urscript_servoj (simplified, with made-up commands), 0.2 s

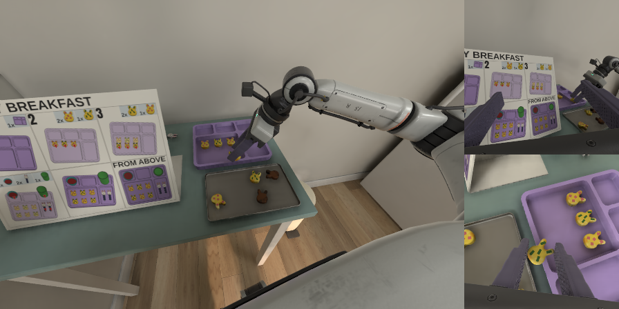R joints 76 59 -69 116 -92 70 1, 482 -158 916, 29 42 -86, 81 -58 -1, 42. L joints -7 29 68 138 -63 85 -3, 323 298 1104, 71 -70 -6, -64 -68 34, 128. Torso joints 291. Base. Head -20 45. Camera 146 -28 1263, 67 -24 -71, -34 -94 0
right: servoj([1.3292, 1.0334, -1.2039, 2.0233, -1.6130, 1.2251, 0.0141])
right: rq_move(171)
left: servoj([-0.1300, 0.4980, 1.1834, 2.4170, -1.0983, 1.4883, -0.0505])
left: rq_move(0)
set_torso([0.291])
set_base([0.000, 0.000, 0.0000])
set_head([-0.3505, 0.7837])

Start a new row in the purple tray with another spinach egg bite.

right: servoj([1.3512, 1.0102, -1.2505, 1.9985, -1.7126, 1.2031, 0.1715])
right: rq_move(174)
set_base([0.000, 0.000, 0.0003])
